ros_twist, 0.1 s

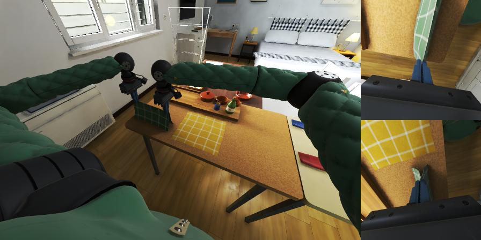R 524 346 123, 1 0 -100, -100 -1 -1, 2. L 522 556 123, 1 0 -100, -100 -1 -1, 2. Base. Camera 132 48 527, 63 35 -69, 48 -88 0

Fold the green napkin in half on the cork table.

right_twist: {linear: {x: -0.027, y: -0.001, z: 0.068}, angular: {x: 0.02, y: -0.12, z: 0.00}}
right_gripper: {position: 0.002}
left_twist: {linear: {x: -0.028, y: 0.000, z: 0.067}, angular: {x: -0.01, y: -0.13, z: 0.00}}
left_gripper: {position: 0.002}
cmd_vel: {linear: {x: 0.000, y: 0.000}, angular: {z: 0.00}}
